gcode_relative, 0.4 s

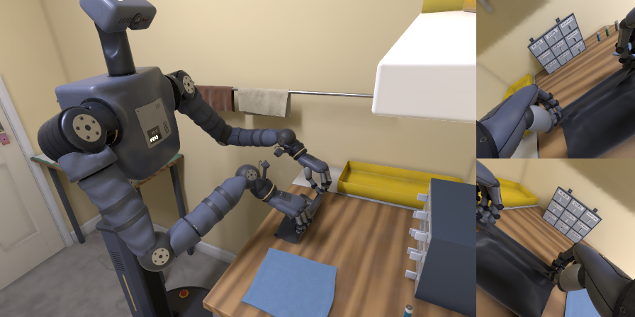R 525 46 196, 22 10 -97, 98 -6 21, 0, tips 16 45 122, 22 58 126, 5 56 124, -13 52 122, -28 55 110. L 566 242 197, 17 -16 -97, -94 27 -21, 0, tips 16 -48 121, 22 -60 125, 5 -57 124, -12 -54 122, -27 -56 109. Base. Camera 608 -653 768, -32 84 -44, 95 31 -8

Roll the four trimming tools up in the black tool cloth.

T1 G91 G1 X-18.4 Y3.7 Z-8.7 A-0.2 B-3.2 C-0.4 S0.0
T2 G91 G1 X-18.3 Y3.6 Z-8.7 A-0.6 B-3.1 C0.0 S0.0
